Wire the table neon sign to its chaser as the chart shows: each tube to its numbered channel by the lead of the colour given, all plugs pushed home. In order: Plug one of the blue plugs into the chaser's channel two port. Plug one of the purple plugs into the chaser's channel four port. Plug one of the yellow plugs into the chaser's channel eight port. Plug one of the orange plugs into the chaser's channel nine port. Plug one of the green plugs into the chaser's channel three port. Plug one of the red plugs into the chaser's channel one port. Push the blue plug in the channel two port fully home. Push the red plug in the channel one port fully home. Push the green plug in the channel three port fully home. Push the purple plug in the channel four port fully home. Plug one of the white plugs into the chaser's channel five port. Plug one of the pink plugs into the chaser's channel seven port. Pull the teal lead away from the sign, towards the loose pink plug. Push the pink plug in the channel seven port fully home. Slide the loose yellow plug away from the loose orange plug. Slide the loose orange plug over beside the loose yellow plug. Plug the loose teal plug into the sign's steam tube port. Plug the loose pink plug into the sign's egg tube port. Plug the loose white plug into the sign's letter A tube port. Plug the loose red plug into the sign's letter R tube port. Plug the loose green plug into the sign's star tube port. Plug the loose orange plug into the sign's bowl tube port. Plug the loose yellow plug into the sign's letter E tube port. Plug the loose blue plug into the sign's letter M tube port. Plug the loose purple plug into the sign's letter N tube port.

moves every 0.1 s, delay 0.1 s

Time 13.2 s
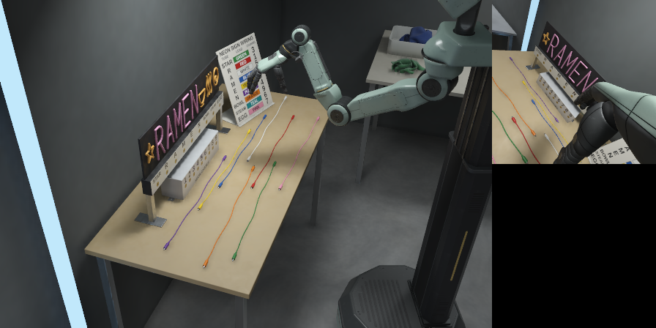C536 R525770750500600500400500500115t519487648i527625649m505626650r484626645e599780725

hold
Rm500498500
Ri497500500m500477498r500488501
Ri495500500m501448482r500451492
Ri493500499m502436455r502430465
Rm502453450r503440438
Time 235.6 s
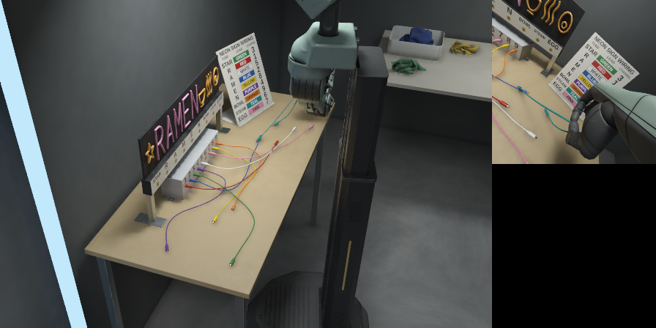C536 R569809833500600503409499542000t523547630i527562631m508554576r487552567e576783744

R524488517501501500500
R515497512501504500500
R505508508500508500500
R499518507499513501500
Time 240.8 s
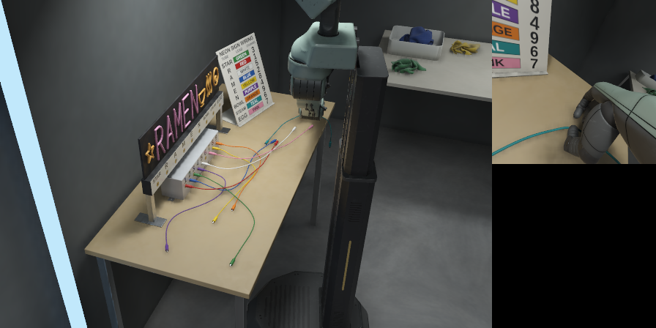C536 R572864857483598504505497600008t522537628i523576631m508553590r487548580e570787743

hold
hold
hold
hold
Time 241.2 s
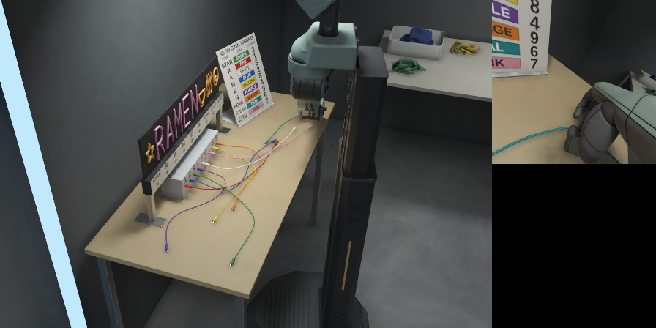C536 R572864857483598504505497600008t522537628i523576631m508553590r487548580e570787743

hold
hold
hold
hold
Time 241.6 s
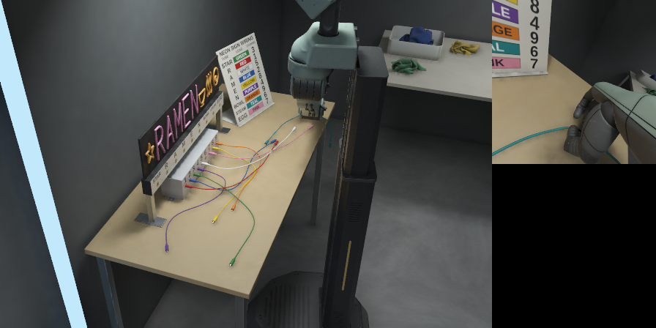C536 R572864857483598504505497600008t522537628i523576631m508553590r487548580e570787743

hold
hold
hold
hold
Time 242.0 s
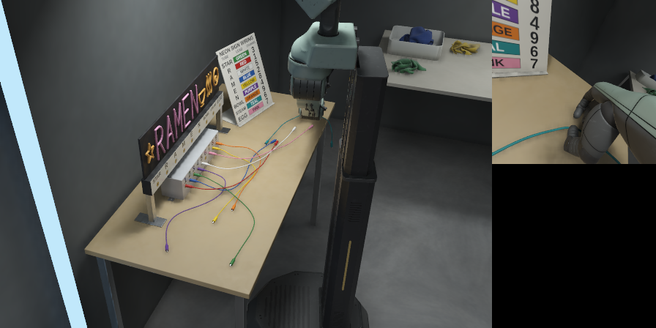C536 R572864857483598504505497600008t522537628i523576631m508553590r487548580e570787743

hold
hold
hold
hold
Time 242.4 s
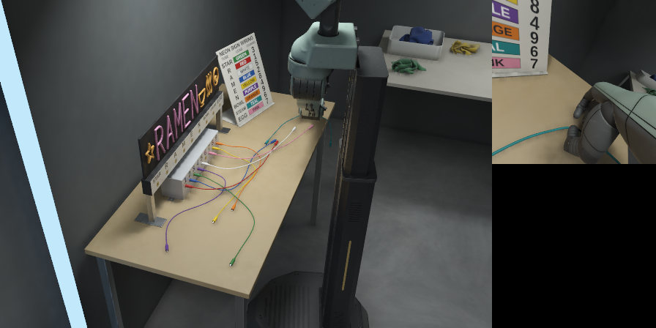C536 R572864857483598504505497600008t522537628i523576631m508553590r487548580e570787743

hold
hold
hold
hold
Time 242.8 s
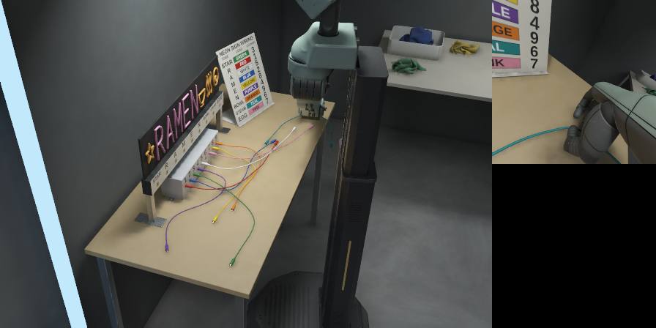C536 R572864857483598504505497600008t522537628i523576631m508553590r487548580e570787743

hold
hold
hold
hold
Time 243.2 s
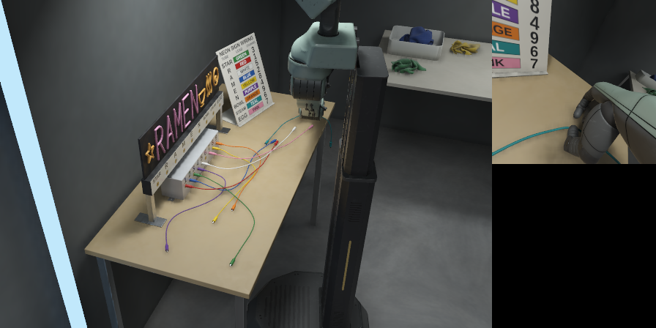C536 R572864857483598504505497600008t522537628i523576631m508553590r487548580e570787743

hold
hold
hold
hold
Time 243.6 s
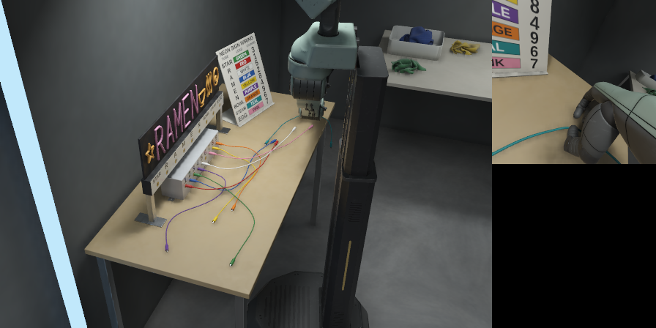C536 R572864857483598504505497600008t522537628i523576631m508553590r487548580e570787743

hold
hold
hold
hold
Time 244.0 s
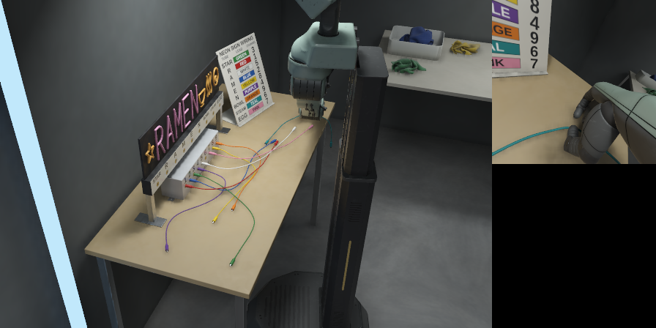C536 R572864857483598504505497600008t522537628i523576631m508553590r487548580e570787743

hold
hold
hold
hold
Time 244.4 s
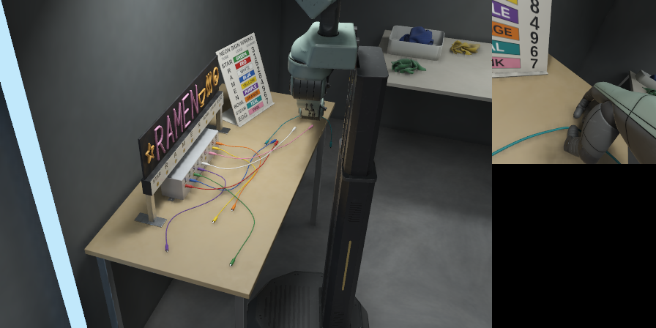C536 R572864857483598504505497600008t522537628i523576631m508553590r487548580e570787743

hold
R500497500i500499500
R500494500t501502499i501497499m500500498r500500499
R498489499500499500500t500501500i500499500m499500500r500500501
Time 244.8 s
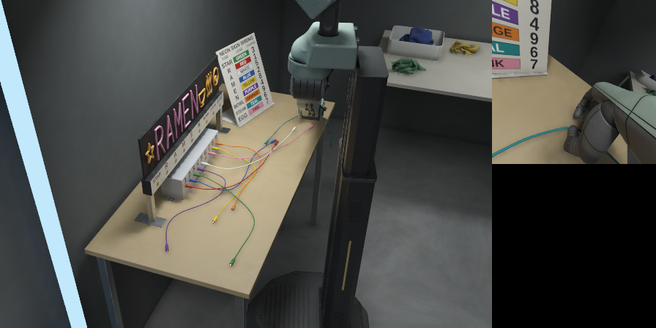C536 R573863857483598504505497600008t522537628i524575631m508553590r487548580e570787743

R495484497500497501500m499500500
R487481493500495502500m500500501r500500501
R478482489500492503500
R467487484500489505500
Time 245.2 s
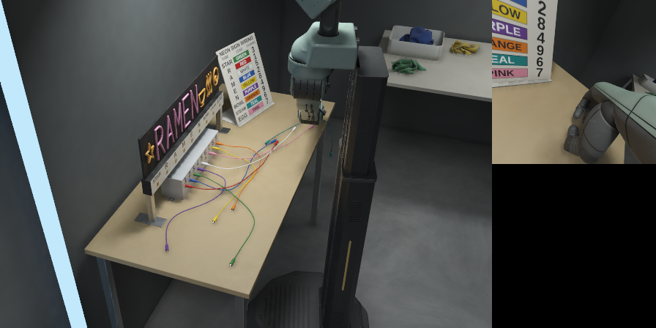C536 R568856855481598503500497600006t522538628i524575631m508552589r487548580e569791740

R459493480499487506500
R455497477499486506500
R454499477499486506500
R457501479498487506500
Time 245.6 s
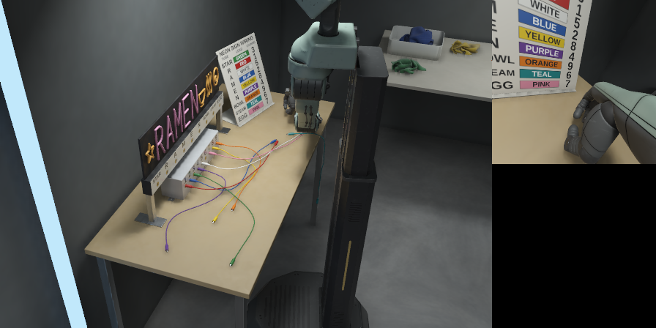C536 R550853846473596498481496598006t522538628i524575631m508552590r487548580e565797733

R463501482498488505500
R473500487499491504500
R483500492499495503500
R492500496
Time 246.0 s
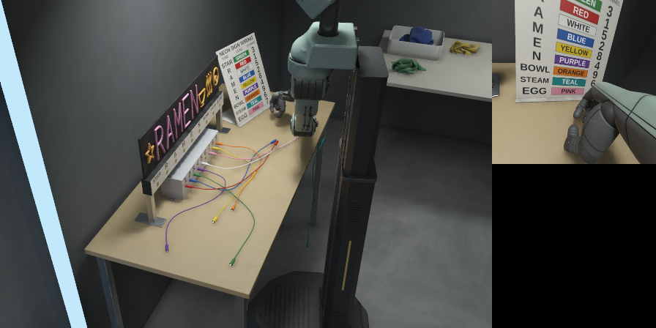C536 R536853839469595492466496594006t522538628i524575631m508552590r487548580e561800730

hold
hold
hold
hold
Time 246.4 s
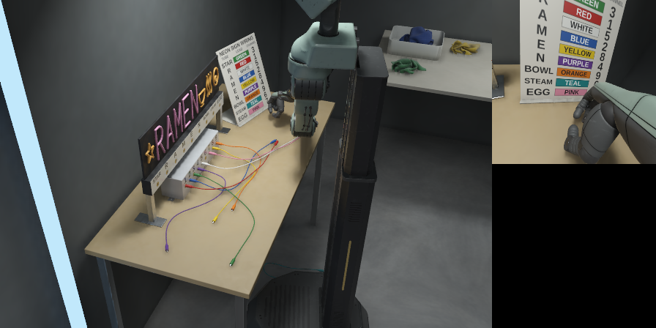C536 R535853838468594492466497594006t522538628i524575631m508552590r487548580e561800730

hold
B496500500
B487500500
B474500500
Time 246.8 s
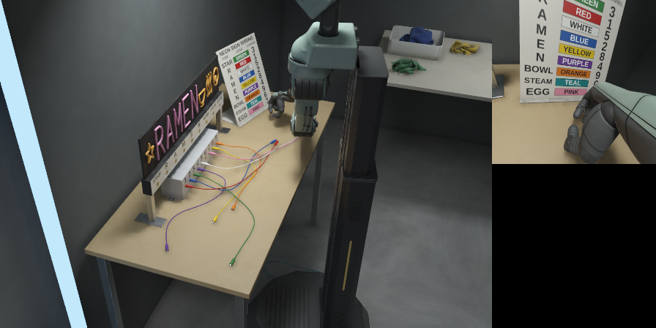C536 R535853838468594492466497594006t522538628i524575631m508552590r487548580e561800730

B462500500
R504499499500499501500 B454500500
B449500500
R500500500 B448500500
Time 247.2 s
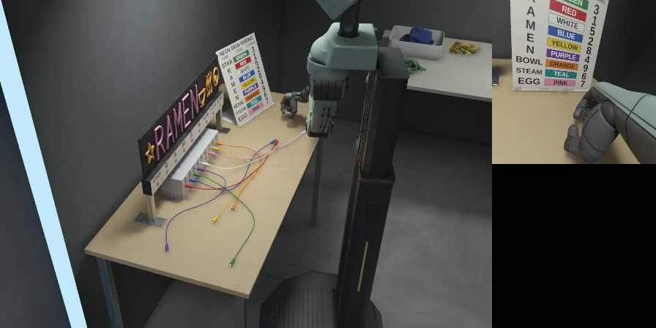C536 R554853836468594491465497594006t522538628i524575631m508552590r487548580e577800729

B450500500
B456500500
B465500500
B476500500
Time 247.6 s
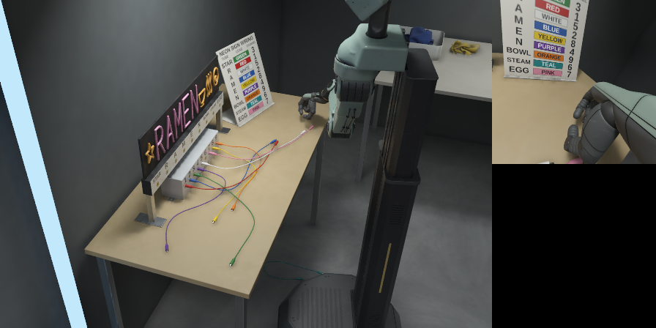C536 R574853834467594491465496594006t522538628i524575631m508552590r487548580e598800727

B488500500
hold
hold
hold
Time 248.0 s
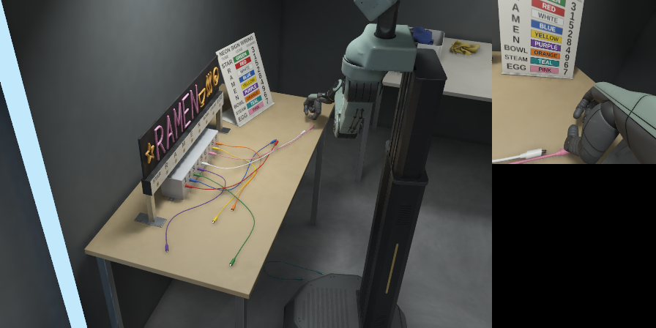C536 R579853834467594491465497593006t522538628i524575631m508552590r487548580e605800727

hold
hold
hold
hold
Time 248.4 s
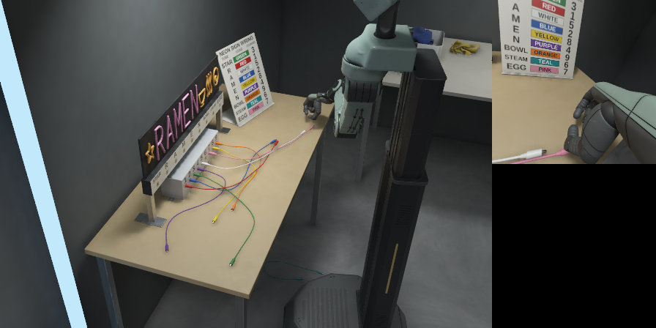C536 R579853834467594491465497594006t522538628i524575631m508552590r487548580e605800727

R495500498500499500500
R491499496500497501500
R484499492499495502500
R477499489498493503500
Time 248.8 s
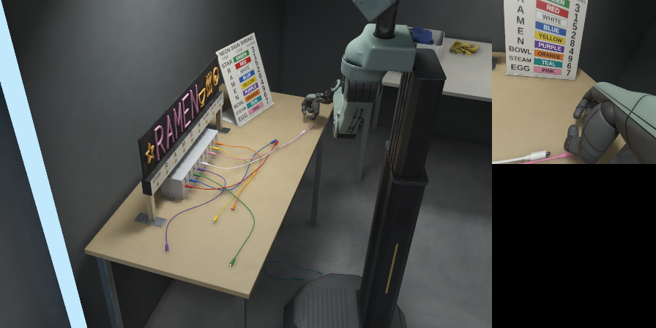C536 R576853833467594490462496592006t522538628i524575631m508552590r487548580e604800727

R470499486498491503500
R466499485498490504500
R465499484498490504500
R465498484498489504500
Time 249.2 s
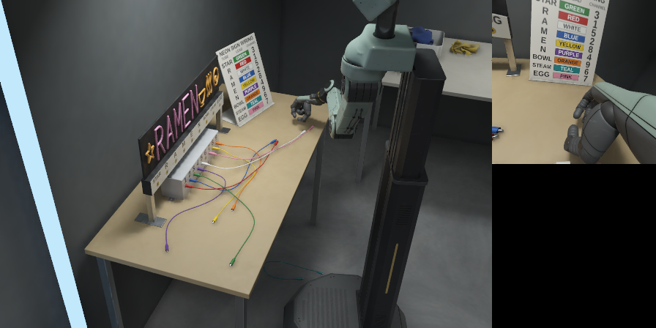C536 R562852826464592483450497586006t522538628i524575631m508552590r487548580e601800726

R466498484498489504500
R465499484497490504500
R467501485497491503500
R471505486498492503500
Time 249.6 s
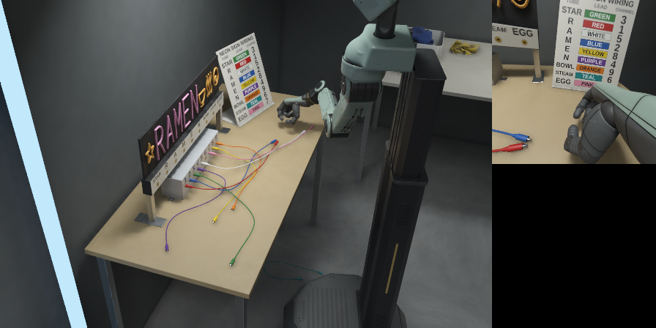C536 R546852819463589473437497577006t522538628i524575631m508552590r487548580e596799727

R477508488498494503500
R484511490499496502500
R491510494
R496508496
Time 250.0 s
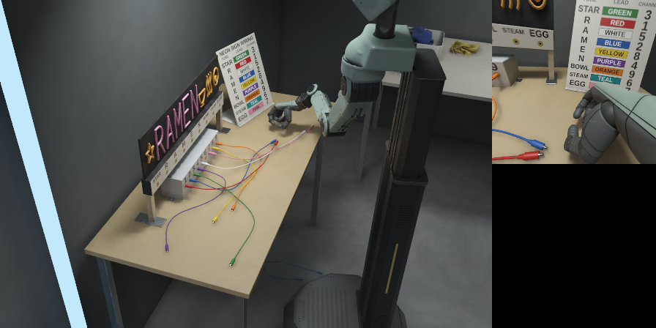C536 R537856813463587469430496572006t522538628i524575631m508552590r487548580e593798728

R499504498
hold
hold
hold
B497500500
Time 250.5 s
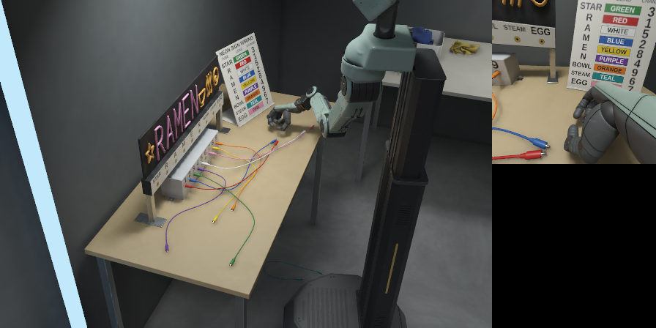C536 R537857813463587469431496572006t522538628i524575631m508552590r487548580e592799727

B490500500
B480500500
B470500500
B461500499
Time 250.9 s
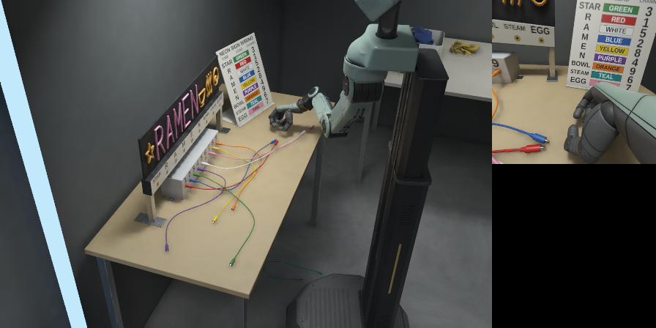C536 R541858812463588469431496572006t522538628i524575631m508552590r487548580e597799727

B454500499
B448500499
B444500500
B442500500
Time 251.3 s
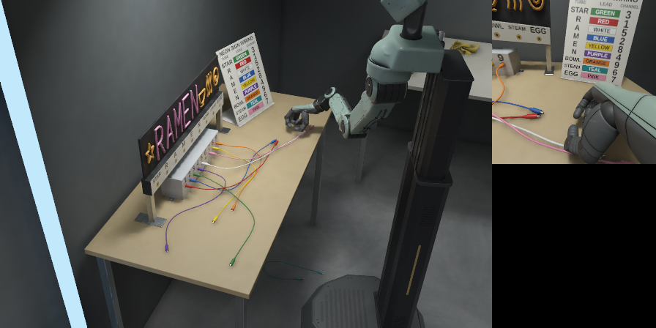C536 R561857811463587469431496572006t522538628i524575631m508552590r487548580e616799725

B443500499
B445500499
B449500499
B455500500
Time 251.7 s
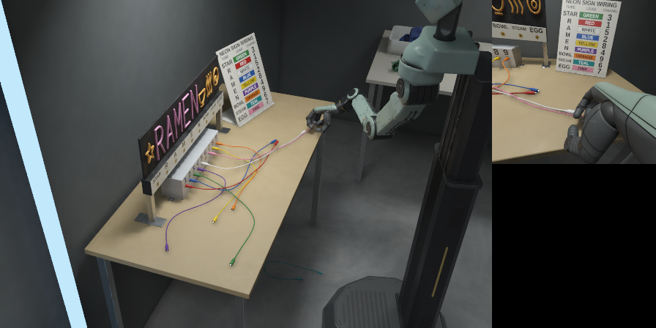C536 R587857809462587469431496572006t522538628i524575631m508552590r487548580e642799723

B462500500
B470500500
B481500500
B492500500
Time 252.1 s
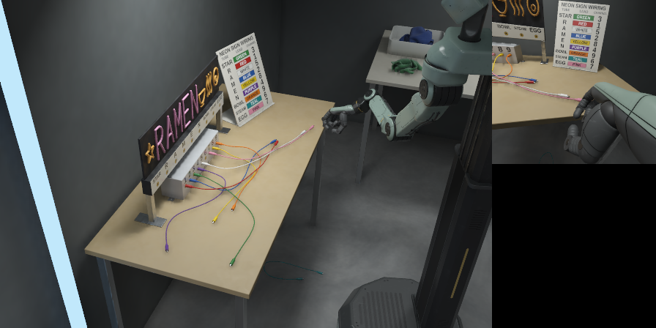C536 R604857807462587469431496572006t522538628i524575631m508552590r487548580e659799721

B499500498
B502500493
B503500487
B505500482
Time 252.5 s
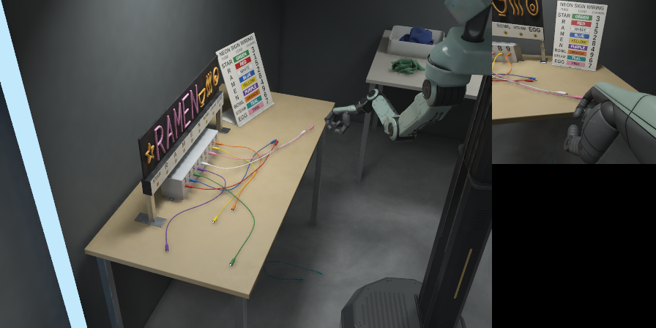C536 R607857808462587469432496573006t522538628i524575631m508552590r487548580e661799722

B506500477
R500500501 B507500472
B509500467
R501500500 B510500462
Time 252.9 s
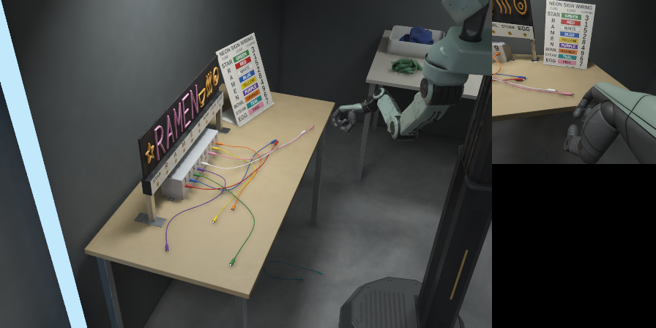C536 R615857813460587472437496577006t522538628i524575631m508552590r487548580e663799724

B511500457
B512499453
B513499449
B514499446
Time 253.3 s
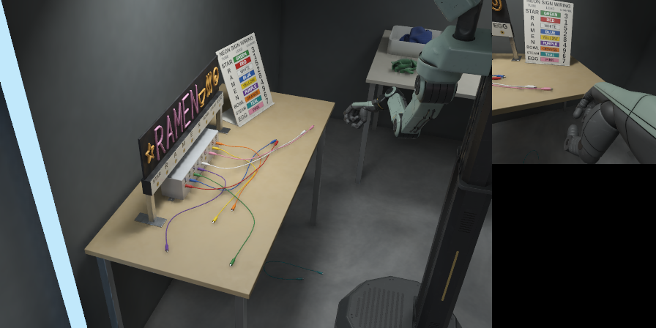C536 R632857822457587477447496585006t522538628i524575631m508552590r487548580e668799727

B515499443
B515499440
R501500500 B516499437
B517499435
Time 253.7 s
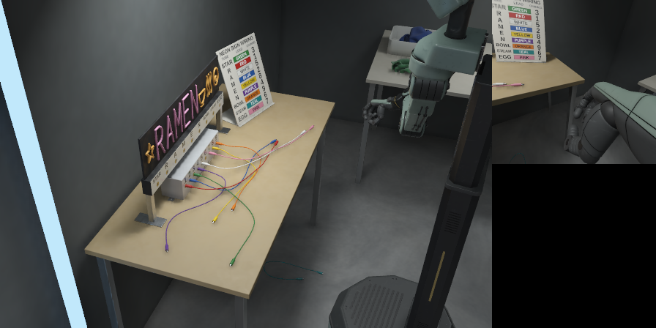C536 R655857831454587485463496593006t522538628i524575631m508552590r487548580e674799731

B517499434
B517499433
B518499432
B518499431
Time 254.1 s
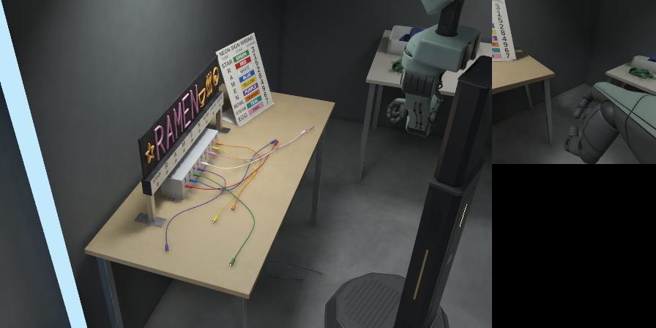C536 R684857835452587495483496598006t522538628i524575631m508552590r487548580e682799733

B518499431
B517499431
B517499432
B517499434
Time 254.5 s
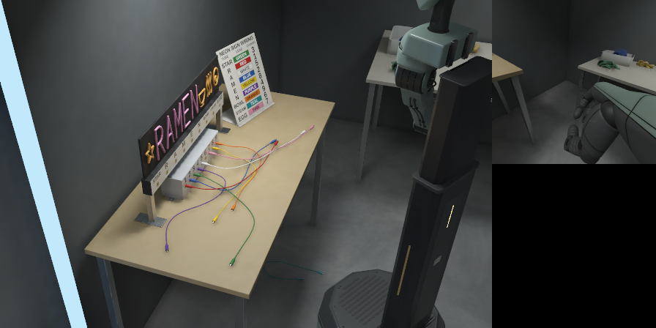C536 R715857833452587505504496600006t522538628i524575631m508552590r487548580e691799734

B517499436
B516499438
B515499441
B514499444
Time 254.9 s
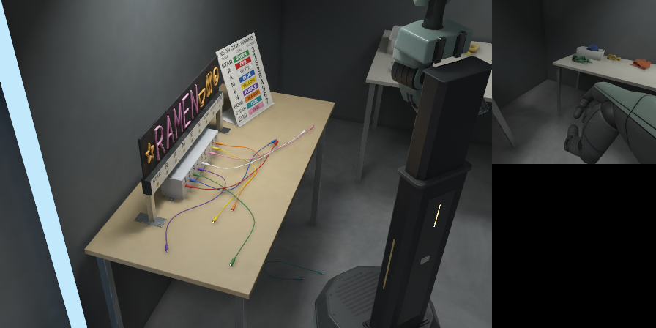C536 R742857826454587515524496597006t522538628i524575631m508552590r487548580e700799734

B514499447
B513499451
R499500501 B511499455
B510499460
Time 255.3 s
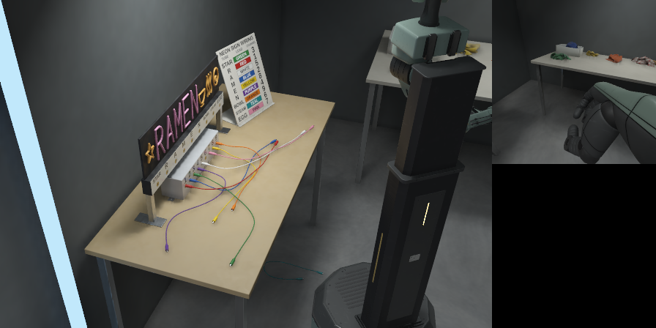C536 R764857815457587522540496592006t522538628i524575631m508552590r487548580e706799732

B510499464
B508499469
B506499474
B505499479
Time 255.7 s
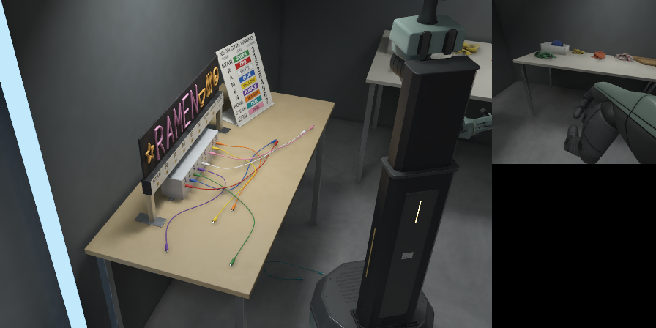C536 R777857806460587527550496587006t522538628i524575631m508552590r487548580e710799730

B504499484
R499500501 B503499490
B502499495
hold
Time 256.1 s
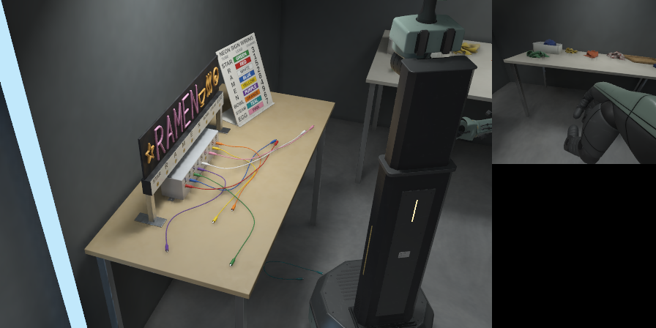C536 R783857802461587529554496584006t522538628i524575631m508552590r487548580e712799729

hold
hold
B500500500
R500502500
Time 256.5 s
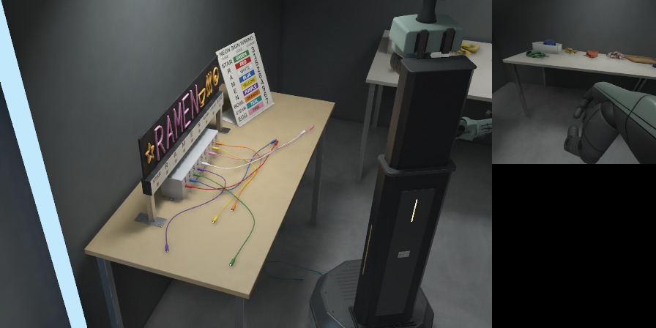C536 R783857802461587529554496584006t522538628i524575631m508552590r487548580e712799729

R500505500e500505500
R500508500e500510500
R500512500e500514500
R500514500e500515500
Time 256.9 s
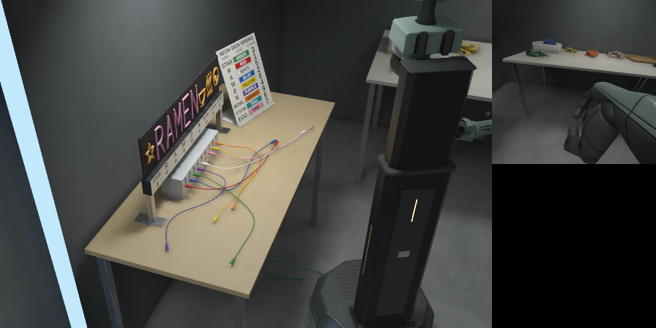C536 R783860802461587529554496584006t522538628i524575631m508552590r487548580e712801729

R500517500e500518500
R500520500e500520500
R499523500e500521500
R500525500e501520500
